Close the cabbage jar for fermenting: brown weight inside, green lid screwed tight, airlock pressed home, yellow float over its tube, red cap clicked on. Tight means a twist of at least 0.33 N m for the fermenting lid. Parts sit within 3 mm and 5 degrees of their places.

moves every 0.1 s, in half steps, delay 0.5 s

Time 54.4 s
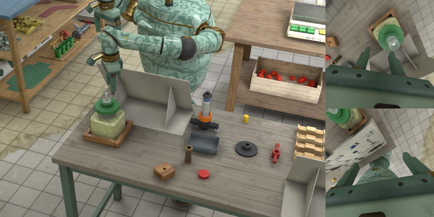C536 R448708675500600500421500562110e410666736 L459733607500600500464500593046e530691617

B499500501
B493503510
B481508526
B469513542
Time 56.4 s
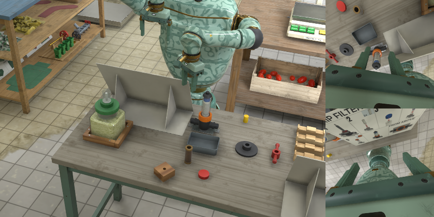C536 R500708675500600501406500534110e445666720 L535731610500600500440500580046e598691644

L578536485
L589544489
L594546496
L598550508
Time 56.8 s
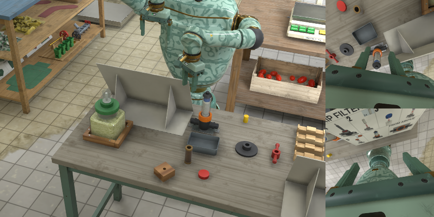C536 R500708675500600500406500534110e445666720 L537732610500600500441500580044e599691644

L594550520
L588550535
L581550547
L577550558
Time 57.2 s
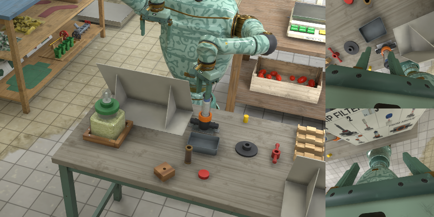C536 R500708675500600500406500534110e445666720 L552740607500600500441500580043e615696642

L572552561
L568556566
L566554566
L564556567
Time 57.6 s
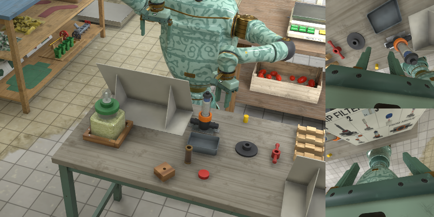C536 R500708675500600500406500534110e445666720 L573751611500600500441500580043e635704646

L561558567
L555556561
L547548555
L536538543
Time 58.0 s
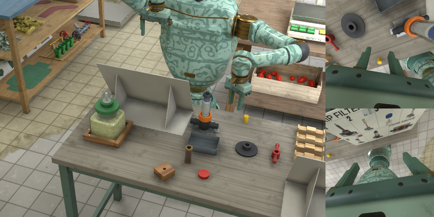C536 R500708675500600501406500534110e445666720 L589763624500600500441500580043e654710655

L521524529
L511512515
hold
hold
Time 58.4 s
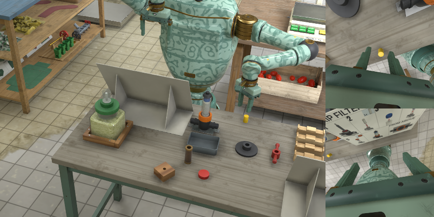C536 R501708675500600500406500534110e445666720 L602775638500600500441500581043e667715668

hold
L500510503
L498524504
L496536505
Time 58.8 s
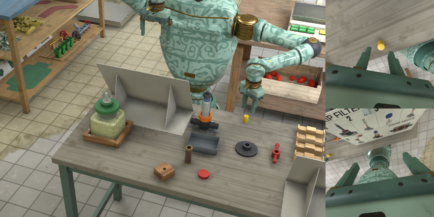C536 R500708675500600500406500534110e445666720 L608782644500600500441500581043e672716675

L496540505
L498534504
L500524503
L501512502
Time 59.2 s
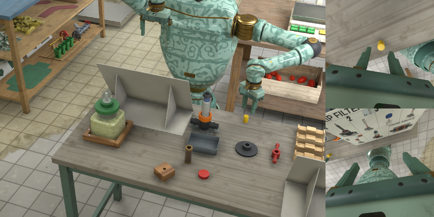C536 R500708675500600500406500534110e445666720 L608783645500600500441500581043e672716675

hold
hold
hold
L498500501499500498460
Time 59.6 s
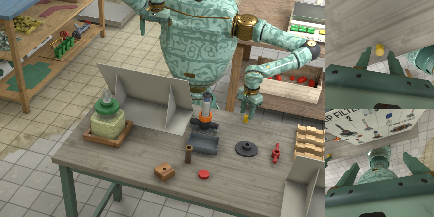C536 R500708675500600500406500534110e445666720 L607791645500600501441500580043e671719674

L498500501499500498460
L501500502500500500472
L501498502
L500490500
L500474500
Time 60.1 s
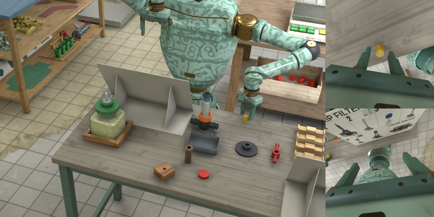C536 R500708675500600500406500534110e445666720 L607792645500600500441500581043e671719674

L494456495
L484442485
L473436473
L462432461
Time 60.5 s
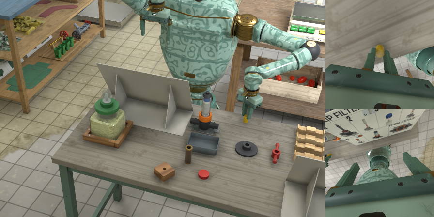C536 R500708675500600500406500534110e445666720 L607792646500600500441500581021e671719674

L451430454
L449430451e454474447
L449432448e448466449
L449434448e450470455
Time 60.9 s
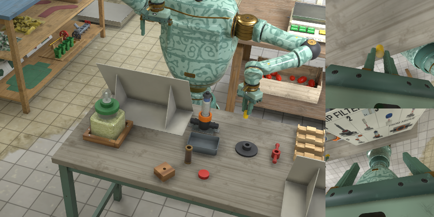C536 R501708675500600500406500534110e445666720 L605784644500600500441500581021e671717673

L448434449
L448436449
L450438452
L456444458
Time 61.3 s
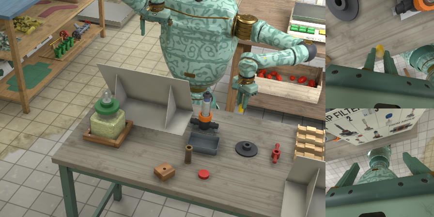C536 R500708675500600500406500534110e445666720 L596768634500600500441500580021e662713662

L465454466498502501500
L475466476
L488480487
L496492495
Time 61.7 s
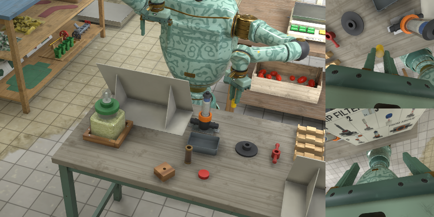C536 R500708675500600500406500534110e445666720 L584754622501600500441500580021e649706653

hold
hold
hold
hold
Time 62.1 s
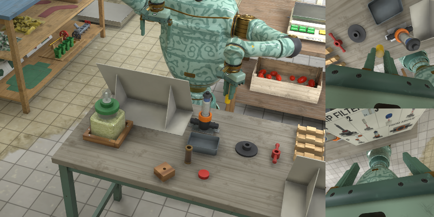C536 R500708675500600500406500534110e445666720 L577744615500600500441500581021e639701648

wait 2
B501500497
B503498489
B507496477
L497500502 B512494464
B515493453
B518491444
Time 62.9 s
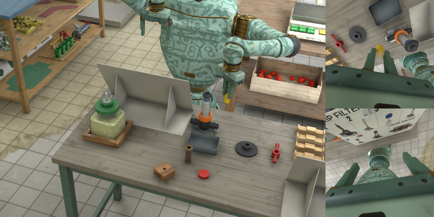C536 R500708675500600500406500534110e445666720 L576743614500600500441500581021e639700648

B520489439
B521489434
B521489432
B521489434
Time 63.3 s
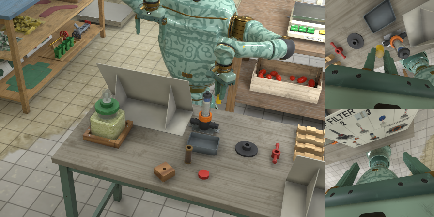C536 R493708677500600500409500540110e441666726 L564743611500600500447500585021e629700640

B520489438
B518490445
B515492452
B512494463
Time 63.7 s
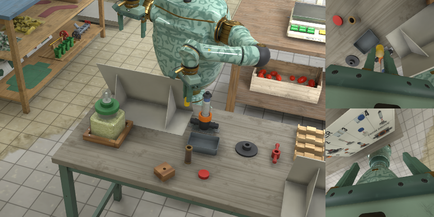C536 R471708684500600500418500557110e429666742 L529743606500600500463500593021e598700623

B508496475
B504498487
hold
hold
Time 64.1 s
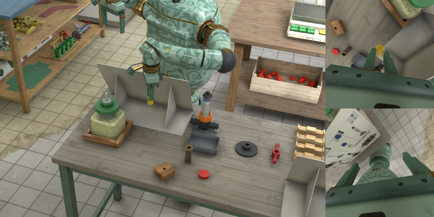C536 R450708695500600500430500571110e420666760 L493743608500600500481500598021e564700612

hold
hold
L490488507
L478476514
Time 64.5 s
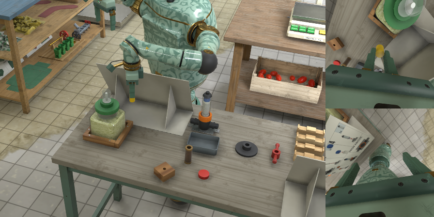C536 R442708701500600500436500577110e418666768 L478743611500600500490500599021e549700609

L463464520
L449458522
L438452523
L431454521
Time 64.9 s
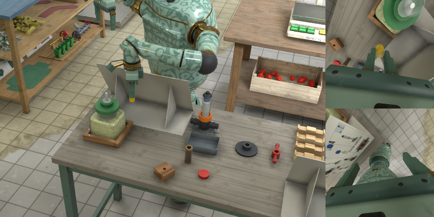C536 R442708701500600500436500577110e418666768 L478743611500600500490500599021e549700609

L433468510
L437486502
L451500501
L468506504
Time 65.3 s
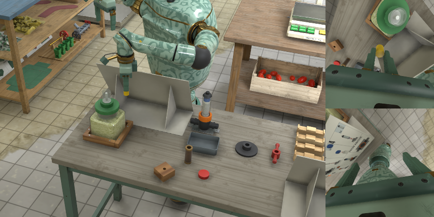C536 R443708701500600500436500577110e418666768 L470736615500600500489500599021e541695611

L484504502
hold
hold
hold
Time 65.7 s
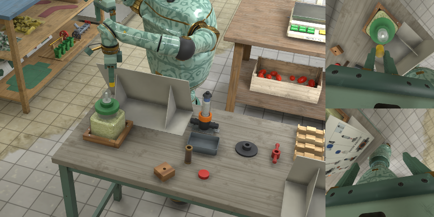C536 R443708701500600500436500577110e418666768 L455729617501600500489500599021e526690618

hold
hold
L498498501
hold
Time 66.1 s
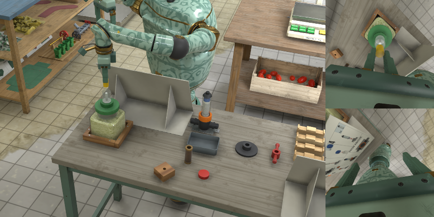C536 R443708701500600500436500577110e418666768 L451730618500600499489501599021e521691620

hold
hold
L503512500
L504528502
L503536500
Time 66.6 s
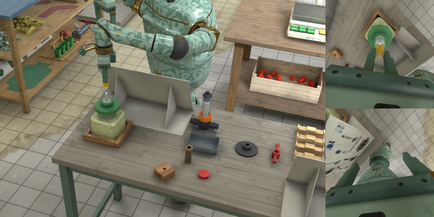C536 R443708701500600500436500577110e418666768 L451730617500600500489500599021e521691620

L501538502
L501536502
L501532502
L500522500
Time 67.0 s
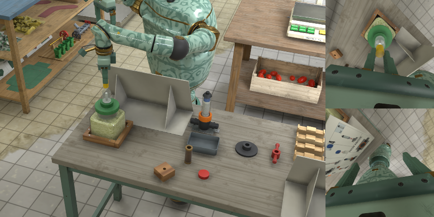C536 R443708701500600500436500577110e418666768 L451732618500600499489501599021e521692620

L500516500
L501508502
L501502502
hold
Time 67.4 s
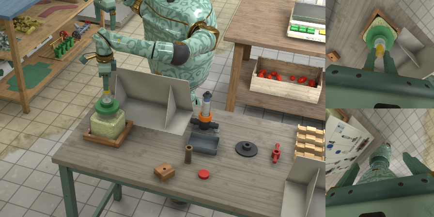C536 R443708701500600500436500577110e418666768 L451741618500600500489500599021e522697618

hold
L501500502502500499510
L501500502500500500509
hold
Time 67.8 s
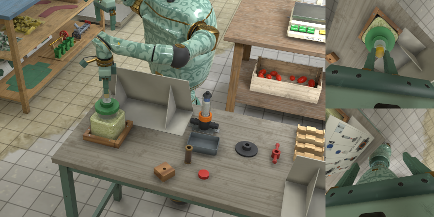C536 R443708701500600500436500577110e418666768 L451744618500600500489500599021e522699617

hold
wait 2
L506484495500504500536
L519470489500508500500
L545476474500512500500
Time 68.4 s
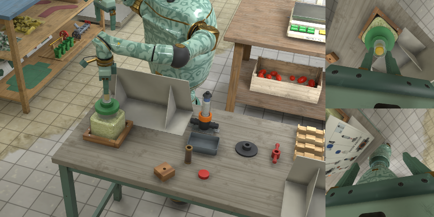C536 R443708701500600500436500577110e418666768 L451744618500600500490500599030e522699617

L571494458500512500500
L585508447500510500500
L589516445500510500500
L590522444502508499500
L589524445502506499500
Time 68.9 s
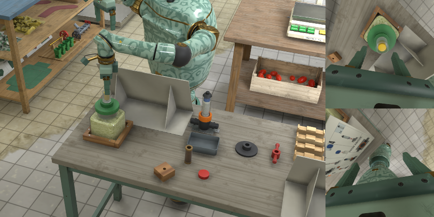C536 R442708701500600500436500577110e418666768 L454740616500600500494500600066e524697617

L591526445500506500500
L591526445
L589526445499504498500
L589526445499506498500
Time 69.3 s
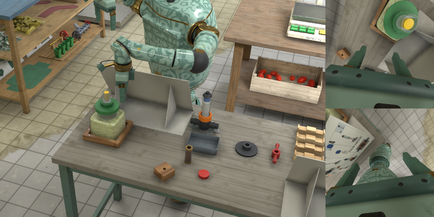C536 R443708701500600500436500577110e418666768 L472742604499600500502500600066e541700610

L589526445
L590526447500504500500
L591528445499506498500
L590530447499506498500
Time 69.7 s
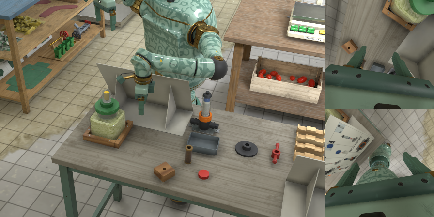C536 R443708701500600500436500577110e418666768 L492748592499600500505500600066e559706608

L585532447500504500500
L585536447500504500500
L584542449499506498500
L583548451499508498500
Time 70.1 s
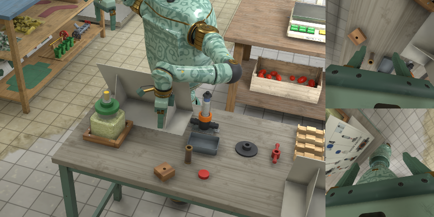C536 R443708701500600500436500577110e418666768 L511754580499600500510500600066e574710610

L577556456500508500500
L569566459500508500500
L555570467497508500500
L542570476497508500500
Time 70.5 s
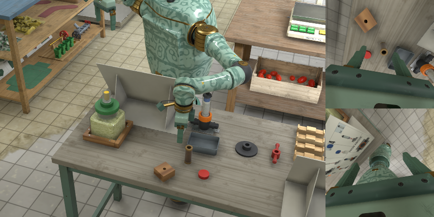C536 R443708701500600500436500577110e418666768 L530762568499600501514499599066e585714613

L526556488498506501500
L514540495500504500500
L506520498
L500506500
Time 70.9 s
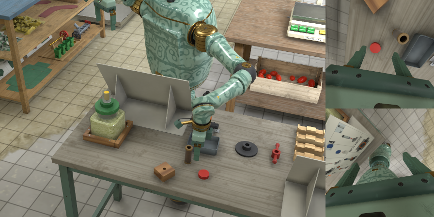C536 R443708701500600500436500577110e418666768 L546775558500600501520499598066e590716615

hold
hold
hold
L500498500
